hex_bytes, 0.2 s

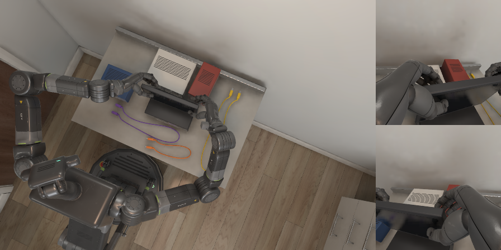R 22 1143 251, -71 64 30, 38 -1 92, 41, tips 15 18 125, 21 74 125, 4 74 126, -12 75 122, -27 77 109. L -146 1140 319, 71 64 -29, -38 0 -93, 31, tips 15 -25 124, 21 -70 125, 4 -73 125, -12 -73 122, -28 -76 109. Base. Camera 1363, 0 99 15, 100 0 0

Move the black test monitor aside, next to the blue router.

7FB80A83F8008008009378008008008008008008008008008008008008008008007F47FB84E8008008008F17F98768138007D38008007E58018007EB8008007EA7FE800800800
